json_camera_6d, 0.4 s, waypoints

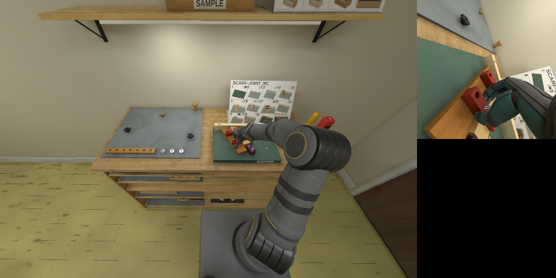R 176 5 806, 26 54 80, -42 -68 60, 24, tips 12 21 105, 20 57 105, 6 57 106. Base. Head 0 49. Camera 1544, 0 -66 -75
{"arm": {"position": [0.176, 0.005, 0.806], "rotation": [-0.870, 0.491, -0.044, -0.417, -0.684, 0.598], "gripper": 0.024, "thumb": [0.012, 0.021, 0.105], "index": [0.020, 0.057, 0.105], "middle": [0.006, 0.057, 0.106]}, "base": [0.000, 0.000, 0.000], "head": [0.000, 0.849]}

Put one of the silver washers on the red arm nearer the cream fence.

{"arm": {"position": [0.157, -0.013, 0.783], "rotation": [-0.870, 0.491, -0.044, -0.416, -0.684, 0.598], "gripper": 0.039, "thumb": [0.012, 0.014, 0.105], "index": [0.020, 0.065, 0.105], "middle": [0.006, 0.065, 0.106]}, "base": [0.000, 0.000, 0.000], "head": [0.000, 0.849]}
